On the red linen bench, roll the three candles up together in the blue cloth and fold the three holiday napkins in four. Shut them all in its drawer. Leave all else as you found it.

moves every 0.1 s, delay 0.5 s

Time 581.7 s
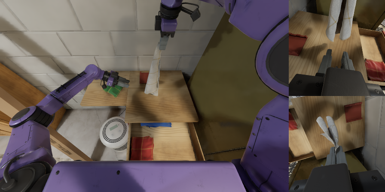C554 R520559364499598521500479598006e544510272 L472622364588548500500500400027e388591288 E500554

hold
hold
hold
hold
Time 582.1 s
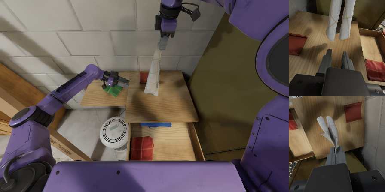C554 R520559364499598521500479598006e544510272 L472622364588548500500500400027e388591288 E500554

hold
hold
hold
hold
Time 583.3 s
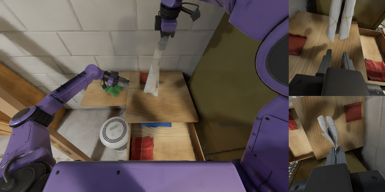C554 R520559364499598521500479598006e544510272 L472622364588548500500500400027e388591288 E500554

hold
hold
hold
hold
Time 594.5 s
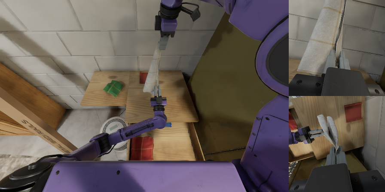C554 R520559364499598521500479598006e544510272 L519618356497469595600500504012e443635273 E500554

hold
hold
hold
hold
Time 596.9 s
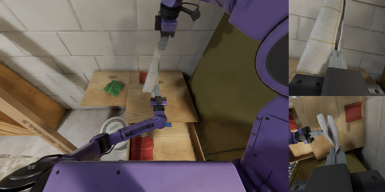C554 R520559364499598521500479598006e544510272 L519618356496469595600500504002e443635273 E500554

hold
hold
hold
hold
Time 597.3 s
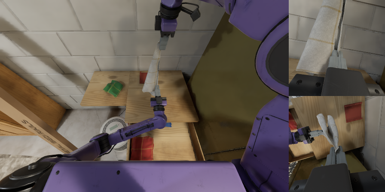C554 R520559364499598521500479598006e544510272 L519618356496469595600500504002e443635273 E500554

hold
hold
hold
hold
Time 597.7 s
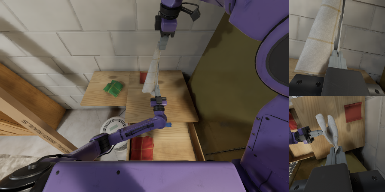C554 R520559364499598521500479598006e544510272 L519618356496469595600500504002e443635273 E500554

hold
hold
hold
hold
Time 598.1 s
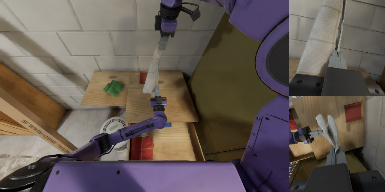C554 R520559364499598521500479598006e544510272 L519618356496469595600500504002e443635273 E500554

hold
hold
hold
hold
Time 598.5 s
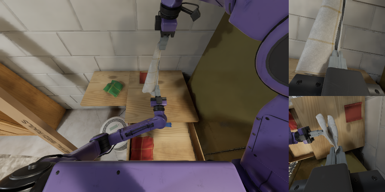C554 R520559364499598521500479598006e544510272 L519618356496469595600500504002e443635273 E500554

hold
hold
hold
hold
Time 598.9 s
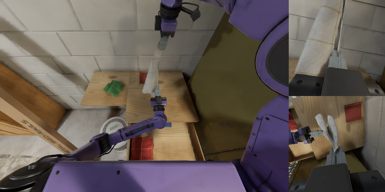C554 R520559364499598521500479598006e544510272 L519618356496469595600500504002e443635273 E500554

hold
hold
hold
hold
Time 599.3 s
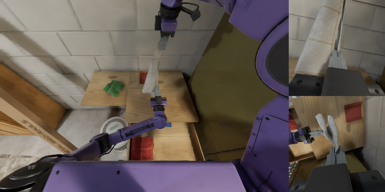C554 R520559364499598521500479598006e544510272 L519618356496469595600500504002e443635273 E500554

hold
hold
hold
hold
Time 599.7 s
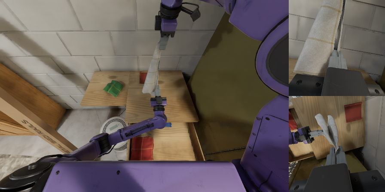C554 R520559364499598521500479598006e544510272 L519618356496469595600500504002e443635273 E500554

hold
hold
hold
hold
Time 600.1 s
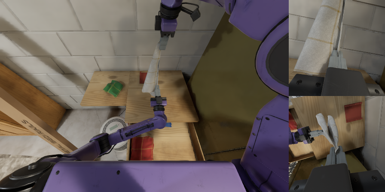C554 R520559364499598521500479598006e544510272 L519618356496469595600500504002e443635273 E500554

hold
hold
hold
hold
hold
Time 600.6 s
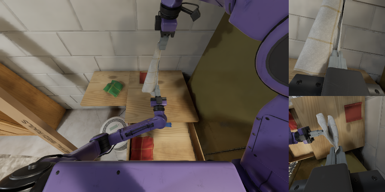C554 R520559364499598521500479598006e544510272 L519618356496469595600500504002e443635273 E500554

hold
hold
hold
hold
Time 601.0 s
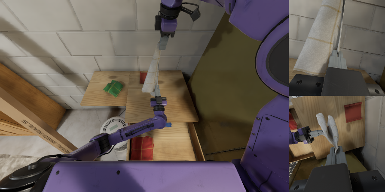C554 R520559364499598521500479598006e544510272 L519618356496469595600500504002e443635273 E500554

hold
hold
R500500500500500499500
hold
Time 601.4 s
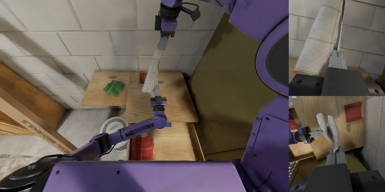C554 R520559364499598521500479598006e544510272 L519618356496469595600500504002e443635273 E500554

hold
hold
hold
hold
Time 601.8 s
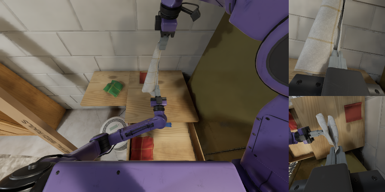C554 R520559364499598521500479598006e544510272 L519618356496469595600500504002e443635273 E500554

hold
L498499501499503500500
R501500500e506499501 L496498501498507501500
Re509498502 L494498501497511502500e473500501
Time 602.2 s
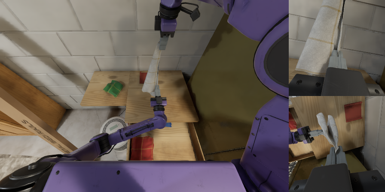C554 R520559364500598521500479598006e544510272 L519618356496469595600500504002e443635273 E500554

R502501500500500501500 L492497500496513502500
L491497501495515502500
R503501500 L491496501495517502500
R502501500 L490496501495519503500
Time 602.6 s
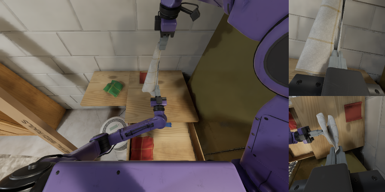C554 R520559364500598521500479598006e544510272 L519618356498470595600500502002e441635274 E500554

R502501501 L489495501494521503500
R503502501499500500500 L488495501493522503500e449479508
R503502501 L488495501493522503500
R503502501499500501500 L488494500494523503500
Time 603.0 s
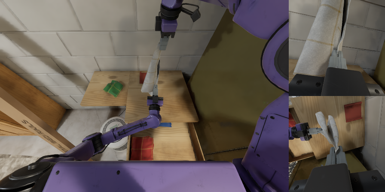C554 R520559364499598521500479598006e547510273 L516617357513475596599502487002e429634275 E500554

R504502500 L488494500494523503500
R504502500 L487494501494523503500
R504502500 L487494501494522503500
R503502501500500501500 L487494501494522503500
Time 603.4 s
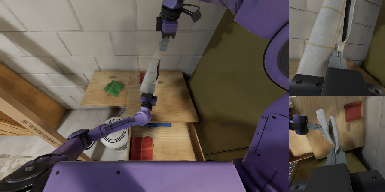C554 R521560364499598521500479598006e547510273 L513616357533482592594503467002e416629277 E500554

R503502501 L487493501494521503500
R504503501 L487493501495520503500
R504503500499499501500 L487493501496518504500
R504504500 L488492501497517504500
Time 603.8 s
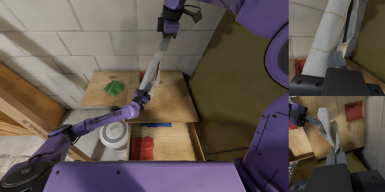C554 R522560365498598520500480598006e548510274 L508614357559490580580502440002e397616280 E500554

R504505499 L488491501497517505500
R505506500499500501500 L488490501497517506500
R505508500 L487489501497517508500
R505509500499500502500 L487488501497517510500
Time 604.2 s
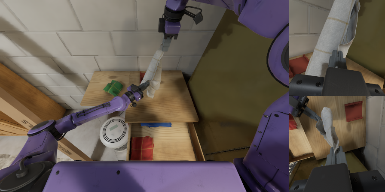C554 R523561365498598520500480598006e549510274 L504612357575497566566500425002e390608280 E500554

R506511500 L487487501497517511500
R507512500499500502500 L487485502497517512500
R506514500499500502500 L487484502497517513500
R506515500499499502500 L487483502497516515500
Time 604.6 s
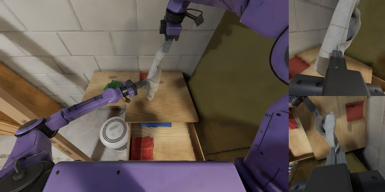C554 R525563365497598519500481598006e550509274 L500609358587503550550500413002e386602280 E500554

R506516499499499503500 L487483502498515516500
R506516499 L487483502498513516500
R505517499499500503500 L488482502498512516500
R504517500499500503500 L488481502498510516500
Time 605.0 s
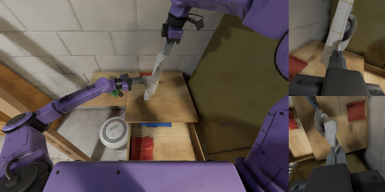C554 R526566365495598518500482598006e552509274 L496605358594515532532502405002e384592283 E500554

R503517500498500503500 L488481502499509517500
R503517500498500503500 L489481503500506516500
R502517500498499503500 L490481503501504516500
R501518500499499504500 L491480502501502516500
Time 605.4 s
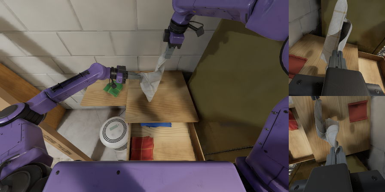C554 R529572365491598517500483599006e555510275 L491598359593534513512503401002e385580289 E500554

R499519500499499504500 L491480502502501516500
R496521499498500505500 L491478502503500517500
R494522499498500506500 L491478503503499518500
R492524500497500507500 L491476503504498518500
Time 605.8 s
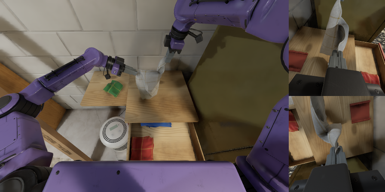C554 R530578365488598514500486599006e557511277 L487592360586551504502503400002e389571292 E500554

R492525500497499508500 L491476503504498519500
R492525500497499508500 L492475503505498519500
R491525500497499508500 L492475503505498519500
R492524500498499508500 L493476503505498519500
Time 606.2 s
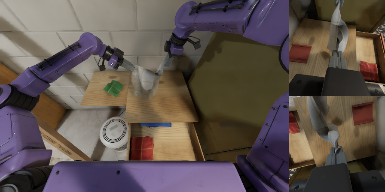C554 R529585365483598512500487599006e559512279 L483585361575566504500506400002e391562294 E500554

R492523500498500508500 L494476503505498519500
R494522499498500508500 L495478502504497519500
R496520499498500507510 L496479502504497519500
R498519499498499506504 L497480502503497520500e528475502
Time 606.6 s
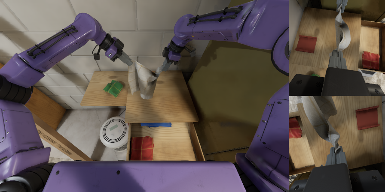C554 R526592365476597509500490600006e561514283 L481578362561579508501510401002e395554294 E500554

R500517499499499505503 L498481502503497521500
R500516498499500505500 L499482502502496521500
R500515498499500505511 L499483502502496520500
R500513498499500504500 L499486502502496517500
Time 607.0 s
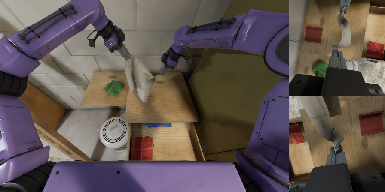C554 R524600365467594506500493600006e565518287 L478570363542590514500515401002e402544295 E500554

R500510499499500503500 L499488501502497514500
R500506499 L499493501502498509500
R500503499500500501500
hold
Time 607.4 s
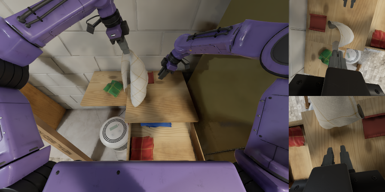C554 R523607365461592504500495600019e568521289 L477563364519596518500519402002e411535295 E500554

hold
R500499500
hold
hold
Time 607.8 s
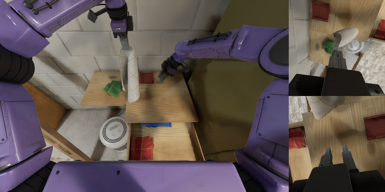C554 R523610364457590503500497600028e570523291 L477559364502598521501521402002e420529295 E500554

R500500500
hold
hold
hold
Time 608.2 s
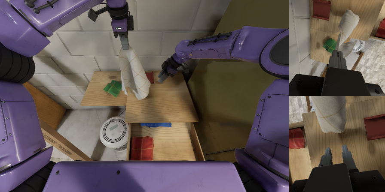C554 R523611364457590503500496600028e571523291 L477559364500598521501521402002e421529295 E500554

R499503499499499502500e498502502
R496508497496498507500e501507506
R492515495494497515500e504515512
R489521494492497522500e509524517
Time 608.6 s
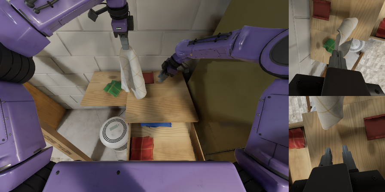C554 R523611364457590503500496600028e571523291 L477559364500598521501521402002e421529295 E500554

R488524497493498528500e512531520
R489523501496499531500e514535521
R493520506499501532500e515537519
R497517509502503529500e514534515
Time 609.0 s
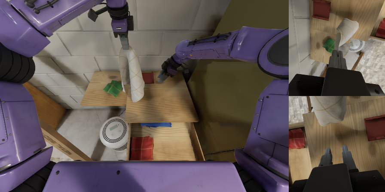C554 R523611364454589502499497600028e571524292 L477559364500598521501521402002e421529295 E500554

R501513510504505523500e511529512
R502509509504505516500e508520507
Re505511504
hold
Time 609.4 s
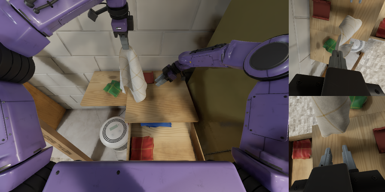C554 R519619363431572493495505600028e574533298 L477559364501598521501521402002e421529294 E500554

hold
hold
hold
hold
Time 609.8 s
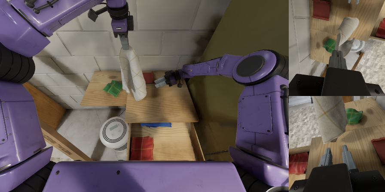C554 R518624365413550498498501600028e577543302 L477559364500598521501521402002e421529294 E500554

hold
hold
hold
hold
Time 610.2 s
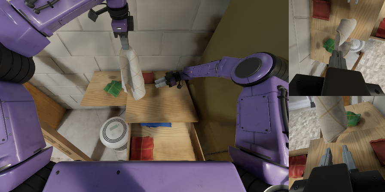C554 R518624366412547500500500600028e578545303 L477559364500598521501521402002e421529295 E500554

hold
hold
hold
hold
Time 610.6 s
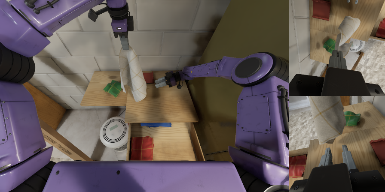C554 R518624366412547500500500600028e578545303 L477559364500598521501521402002e421529295 E500554

hold
hold
hold
hold
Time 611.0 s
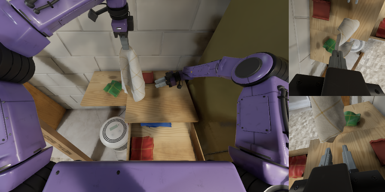C554 R518624366412547500500500600028e578545303 L477559364500598521501521402002e421529295 E500554

hold
hold
hold
hold
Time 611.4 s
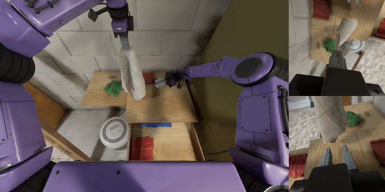C554 R518624366412547500500500600028e578545303 L477559364500598521501521402002e421529295 E500554

hold
hold
hold
hold
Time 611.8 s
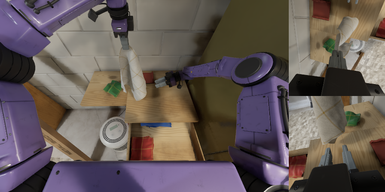C554 R518624366412547500500500600028e578545303 L477559364500598521501521402002e421529295 E500554

hold
hold
hold
hold
